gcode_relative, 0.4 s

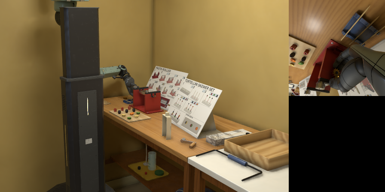R -9 -498 955, -100 8 0, -2 -28 -96, 38, tips 20 27 149, 31 84 150, 8 85 150, -13 48 75. Base. Camera -2119 967 1523, 79 -57 -23, -59 -81 1

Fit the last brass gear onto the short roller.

G91 G1 X25.7 Y-1.5 Z0.7 A0.0 B0.0 C0.0 S35.9
M100 (middle) 0.0 -1.2 0.1
M100 (ring) 0.0 0.2 2.7
